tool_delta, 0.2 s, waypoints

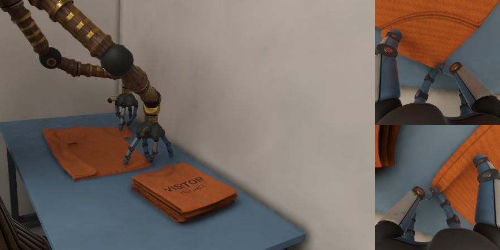R -128 660 1576, 0 100 0, -54 0 84, 0, tips 0 -10 179, 116 0 177, 0 9 178, -115 0 177. L -312 648 2055, 0 100 0, -100 0 9, 0, tips 0 9 179, 116 0 177, 1 -10 179, -116 0 177. Base. Camera 1489, 2 30 96, 100 -7 0

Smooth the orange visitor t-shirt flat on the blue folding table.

R503499493500499499500t500530478i500500500m500460466r500500500 L505504487500500504500t500469477i500500500m499542465r500500500 B500500500
